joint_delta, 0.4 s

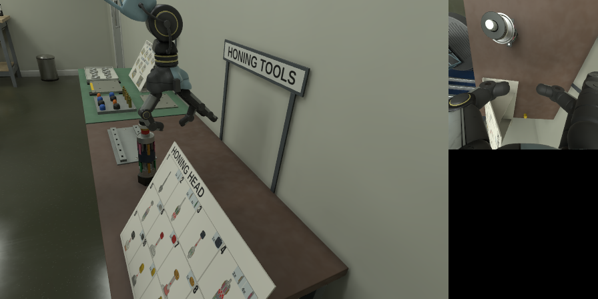R joints -1 24 -39 103 16 56 -12, 613 -319 241, 3 -6 -100, 86 -51 5, 48, tips 0 -37 158, 30 123 159, 0 35 160, -30 125 157. Torso joints 437. Camera 15 -759 580, 80 36 -48, 45 -89 9

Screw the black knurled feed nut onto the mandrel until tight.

R485442582539459498278501t500500500i500503497m500500500r500500500
